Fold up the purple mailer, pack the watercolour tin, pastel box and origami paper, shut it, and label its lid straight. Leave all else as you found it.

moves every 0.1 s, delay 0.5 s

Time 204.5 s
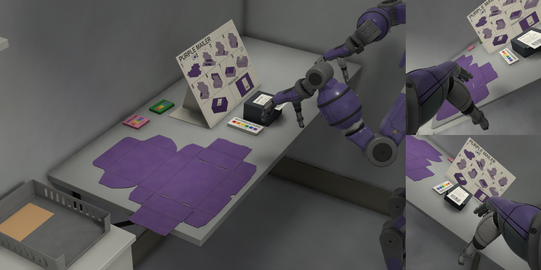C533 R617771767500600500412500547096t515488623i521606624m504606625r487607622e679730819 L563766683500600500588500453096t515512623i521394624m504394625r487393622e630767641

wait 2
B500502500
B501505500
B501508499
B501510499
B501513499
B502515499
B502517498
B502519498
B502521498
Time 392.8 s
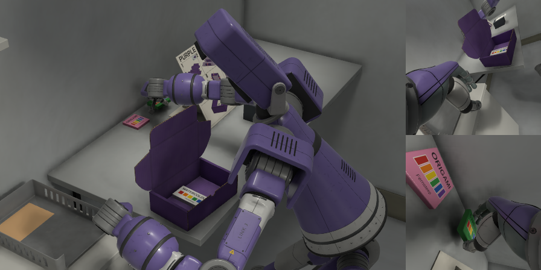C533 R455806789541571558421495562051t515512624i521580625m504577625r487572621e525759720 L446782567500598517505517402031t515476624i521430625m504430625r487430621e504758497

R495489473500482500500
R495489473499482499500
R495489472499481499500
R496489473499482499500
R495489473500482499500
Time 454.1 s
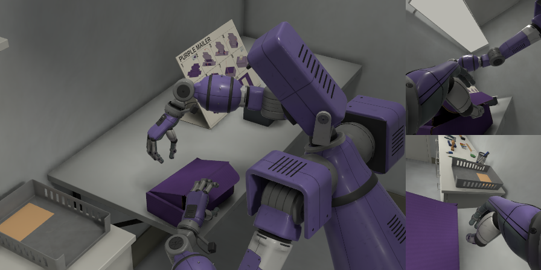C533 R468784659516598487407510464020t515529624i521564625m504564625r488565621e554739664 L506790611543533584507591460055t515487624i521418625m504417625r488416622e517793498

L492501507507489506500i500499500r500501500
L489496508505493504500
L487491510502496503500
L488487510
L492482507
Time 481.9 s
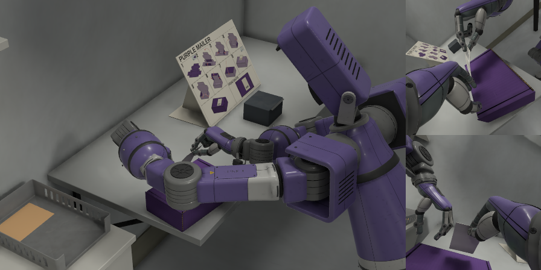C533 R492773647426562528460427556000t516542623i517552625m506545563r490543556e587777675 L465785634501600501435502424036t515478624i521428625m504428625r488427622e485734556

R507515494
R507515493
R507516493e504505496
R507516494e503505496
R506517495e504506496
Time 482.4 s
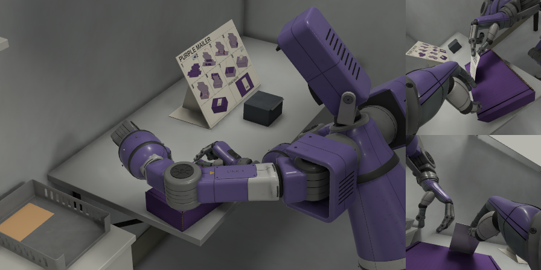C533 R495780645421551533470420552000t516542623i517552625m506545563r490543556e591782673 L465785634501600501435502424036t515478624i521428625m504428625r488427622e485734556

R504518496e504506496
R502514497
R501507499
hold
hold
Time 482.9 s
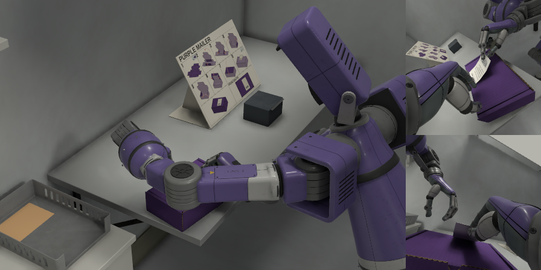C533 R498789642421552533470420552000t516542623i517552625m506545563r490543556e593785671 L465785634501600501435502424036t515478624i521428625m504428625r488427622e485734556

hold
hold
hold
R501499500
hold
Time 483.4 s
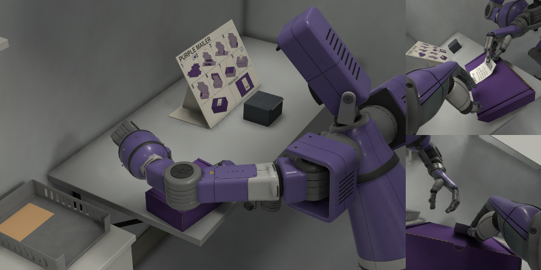C533 R499793641421552533469420552000t516542623i517552625m506545563r490543556e594786670 L465785634501600501435502424036t515478624i521428625m504428625r488427622e485734556

hold
hold
L511503510
L523507521
L528508526
L527508525
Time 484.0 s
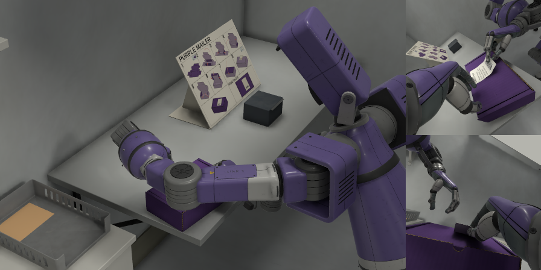C533 R499793641421552533469420552000t516542623i517552625m506545563r490543556e594786670 L465785634501600501435502424036t515478624i521428625m504428625r488427622e485734556

L526509524
L525510522e501502511
L520512518
L513514512
L507518506
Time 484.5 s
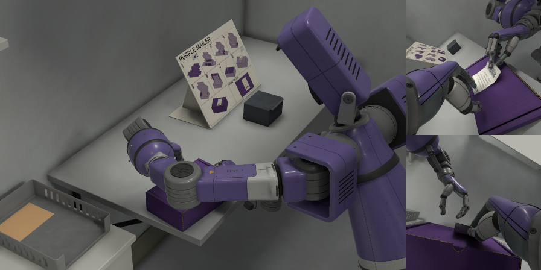C533 R499793641421552533469420552000t516542623i517552625m506545563r490543556e594786670 L477788645501600501435501424036t515478624i521428625m504428625r488427622e485736560

Rt502507498i501493497 L503519502
Rt500502499i500498499 L500512500
Rt500499500i500501500
Rt500499500i500501500 Li500501500
Rt500498500i500502500 Lt500496500i500503500m500501500
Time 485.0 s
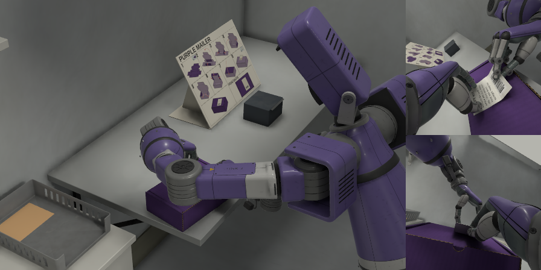C533 R499793641421552533469420552000t516542623i517552625m506545563r490543556e594786670 L485795652501600501435502424036t515478624i521428625m504428625r488427622e486739565

Rt501497500i500503500 Lt500491499i500506499m500502500
Rt500494500i499507500m500500502r500499502 Lt500489499i500506499m500503500
Rt500492500m500501504r500499505
Rt500491501m500498507r500497506 Lt500493499i500499500
Rt500493501i499502501m500499504r500498506 Lt500496499i500497500m500499500
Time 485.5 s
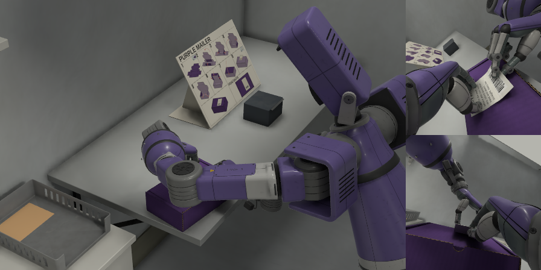C533 R500793641421552533470420552000t516540624i517554625m506545563r490543556e594786670 L485796652501600501435501424036t516479624i521429625m504428625r488427622e486740566

R500500499i499501500m500500502r500499505 Lt500498500
R505500494m500500502 Lt499499500i500497500
R512500489m500500502r500500502 Lt499500501i500498501
R516499485m500500502
R515499487t501502500m500500502 Lm500498501
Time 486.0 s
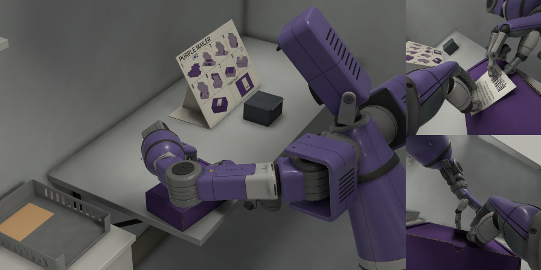C533 R500793641421552533470420552008t514529624i516561626m506544569r490540563e594786670 L484796652501600501435501424030t516476624i521432625m504431624r488427622e486740565

R508500492t500504500m500500502 Lt499503501i500499500
R502501498m500500502
Rm500500502
Li500499500
Lt499504500
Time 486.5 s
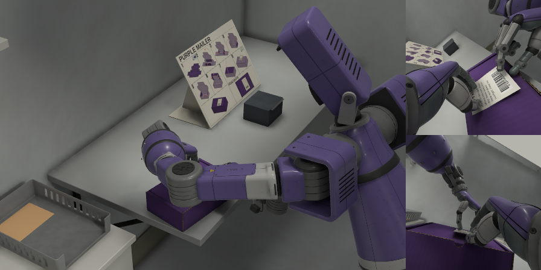C533 R505793636421552533470420552009t515528624i515561625m507544572r490540566e596789668 L485796652501600501435501424029t516474624i521430625m504429625r488427622e486740566

hold
R499501501
Re497497502 Lt499503501
hold
hold
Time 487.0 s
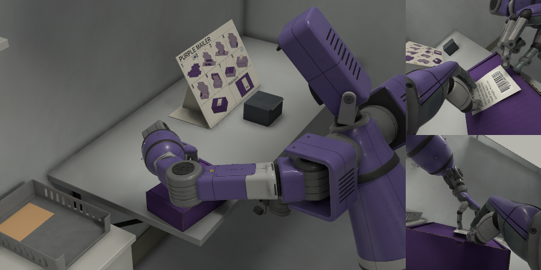C533 R506793635421552533469420552006t515532624i515561625m507544574r490540566e596789668 L485796652501600501435501424030t516474623i521429625m505429625r488427622e486740566

R499501500 L499507498500500500500
hold
R509498507 L502502496
R526493520 L508493491
R536491527t500499500i500502500e531493529 L514490487
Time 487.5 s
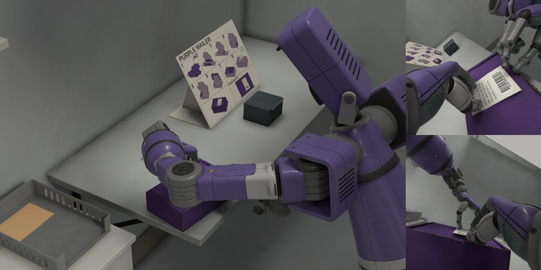C533 R506793635421552533470420552006t515532624i515561625m507544574r490540566e595788668 L485796652501600501435502424030t516474623i521429625m505429625r488427622e486740565

R534490524e529491527 L518494485t500502500
R524492516t500496500i500504500e521493518 L514505487
R515494509 L507513492
R509495505t500495500i499505500 L503513497
R507496503 L501506499
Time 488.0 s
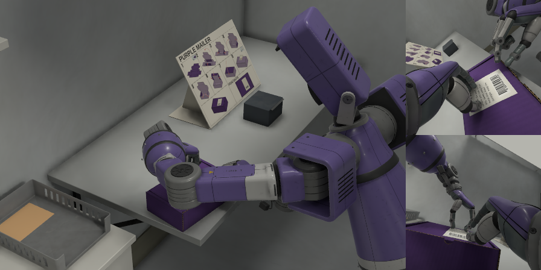C533 R516790643421552532469420552006t515532624i515562625m507544574r490540566e603787675 L489793648501600501435502424034t515477624i521429625m504428625r488427622e485739561

R507496504t500495500i500505500 L504500496e500497495
R507496503 L509492491t501500501m499499500e499491491
R507496502t500496500i500504500 L514489487
R507496502t500496500i500504500 L516496485
R507495503t500495500i499505500 L513507488
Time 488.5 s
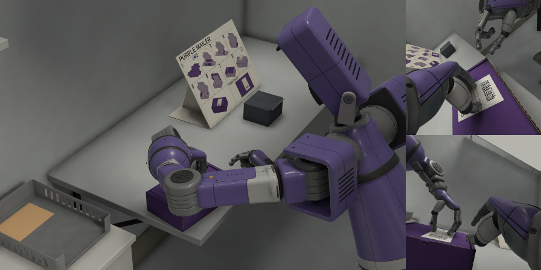C533 R523787647421552533469420552014t515526624i515567625m507544574r490540566e611785681 L492796645501600502435502424035t514478624i521429625m504428625r488427622e485740557

R506496503t500495500i500504500 L506513494
R506496503t500496500i500504500 L502510499
R507496503t500495500i500504500 L500501500
R507496503i500504500 L500492499
R507496503t500495500i500505500e503495505 L499478499t500500499
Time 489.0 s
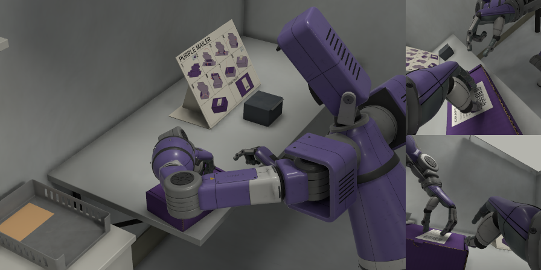C533 R527785648421552532469420552025t515519624i515575625m507544574r490540566e614784683 L498795639501600501435502424036t515478625i521429625m504427625r488427622e486738550

R507495503 L497471496t500502499i500497500m501498500r500498500
R507495503t500495500i500505500 L494474491t500502500
R507496502 L490482485t500505500i500495500m500496500r500496500
R507496502t501495500i500505500 L488487481
R507496503 L487489480t500505500i500495500m500495500r500495500
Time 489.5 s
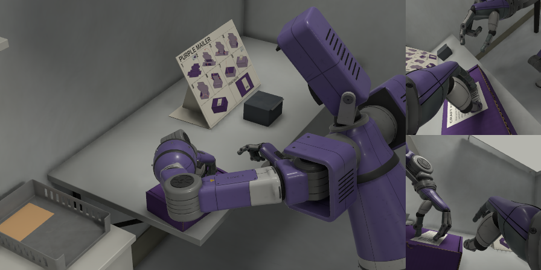C533 R531782650421552533469420552035t514513624i515581625m507544574r490540566e616783685 L498790639501600501435502424036t515478624i521429625m504427625r488427622e486737549

R507496503t500494500i500505500 L486490479
R505496502t500496500 L486490479t500504500i500496500m500496500r500495500e504494483
R502498501 L486490480t500504500i500496500m500497500r500496500e504492484
L486490479t500505500i500496500m500496500r500496500
L487490479t500505500i500496500m500496500r500496500
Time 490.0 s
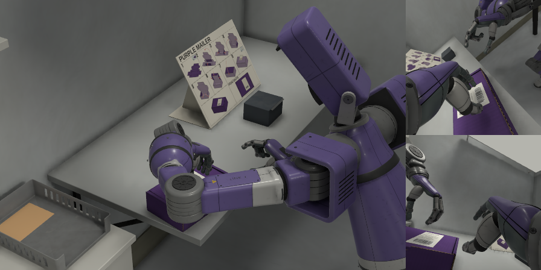C533 R535780651421552533469420552044t515507625i515588625m507544574r490540566e619781687 L493782630501600502435502424048t515484624i521422625m504422625r488421622e487733542

R500500500 L487490479i500496500m500496500r500496500
L487490480t500504500i500496500m500495500r500496500
L489492484i500497500m500497500
Lm500498500
hold
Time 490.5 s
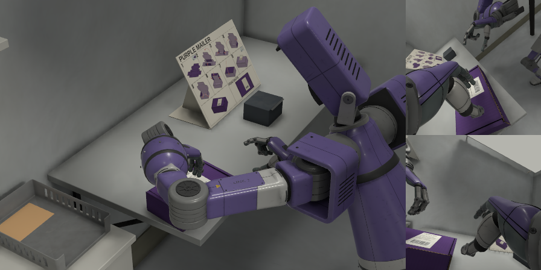C533 R536779652421552533469420552049t515503625i515590625m507544574r490540566e620781687 L485777619501600502435502424060t515491624i521416625m504416625r487415622e489731533

hold
L500500500
hold
hold
R501500499
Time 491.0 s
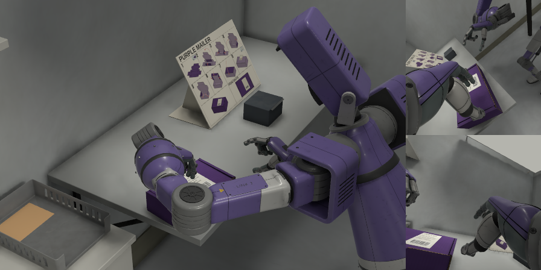C533 R536779652421552533469420552049t515503625i515590625m507544574r490540566e620781687 L482774614501600502435502424067t515494624i521412625m504412625r487412622e490730529

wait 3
R502499513500497500500t500497500i500503500 L497498497t500503500i500497500m500497500r500497500
R504498526501494500500 L495495494i500498500m500498500
R505498532500492500500t500495500i500505500e536464526 L494493493t500505500i500495500m500495500r500495500
R505498532500492500500t500497500i500502500e536462522 L493493493t500502500i500498500m500498500r500498500
R505498532500492500500t500495500i500504500e538463517 L492493492t500505500i500495500m500495500r500495500
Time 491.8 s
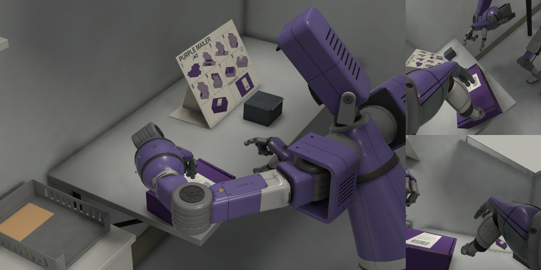C533 R536779651421552533469420552049t515503625i515590625m507544574r490540566e621781687 L482774614501600501435502424067t515494624i521412625m504412625r487412622e490730529

R504498531500492500500t500497500e537466511 L493493492t500503500i500498500m500498500r500498500
R504498531500492500500t500495500i500505500e535468507 L494493493t500506500i500494500m500494500r500494500
R505498531500492500500t500498500i500503500e533470503 L493494493t500502500i500498500m500498500r500498500
R505498532500492500500t500496499i500504499 L493494492t500505500i500495500m500494500r500494499
R505498532500492500500 L493493492t500503500i500498500m500497500r500497499
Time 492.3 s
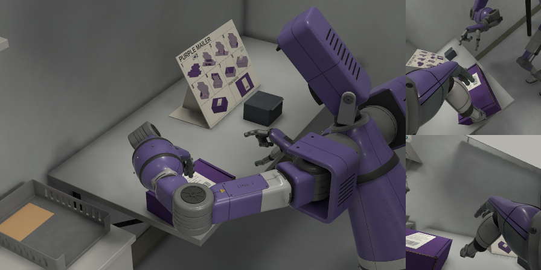C533 R538778664418552524464420548057t515498625i515595625m507544574r490540566e638764698 L479771611501600502435502424076t515498624i521408625m504408625r487407622e491729528

R504498532500492500500t500495499i500504499 L493493492t501505500i500495500m500494500r500494500
R504498529500493500500t500499500i501500500 L493493493t501502500m500498500r500497500
R503498521500495500500t500498499i500502499 L493493493t500505499i500495499m500495500r500495500
R501499510 L494494493
R500500503 L496497495t500503499
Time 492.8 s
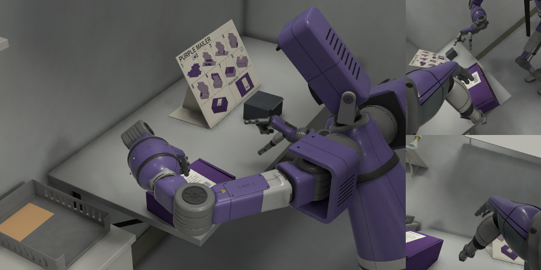C533 R540777682415552510456420541067t515491624i515602625m507544574r490540566e655749700 L475767606501600501435502424092t514506624i521400625m504400625r487400621e491728526

Rt500499500i500501500 L498499498
hold
hold
hold
hold
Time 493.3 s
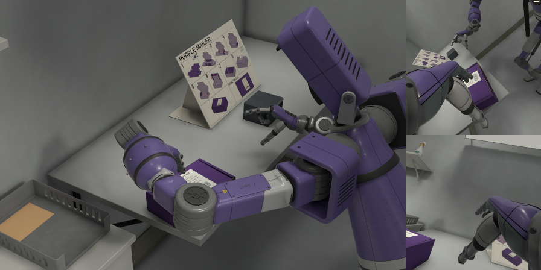C533 R541777691414552504453420538071t515489623i515605623m507544574r490540566e660745698 L472764603501600501435502424096t515512623i521394624m504394625r487394621e492728525

hold
hold
hold
hold
hold
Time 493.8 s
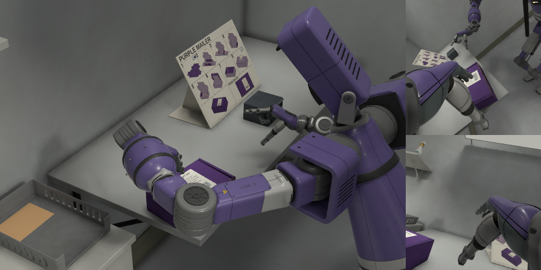C533 R541777691414552504454420538072t515488623i515606624m507544574r490540566e661745698 L472764603501600501435502424096t515512623i521394624m504394625r487393621e492728525

hold
hold
hold
hold
hold
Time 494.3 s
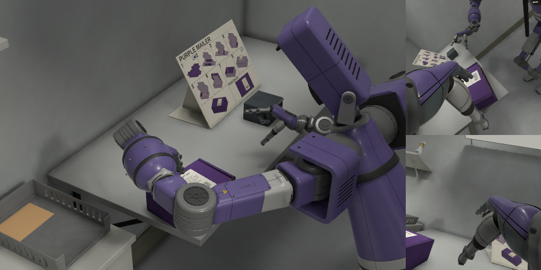C533 R541777691414552504454420538072t515488623i515606624m507544574r490540566e661745698 L472764603501600501435502424096t515512623i521394624m504394625r487393621e492728525

done
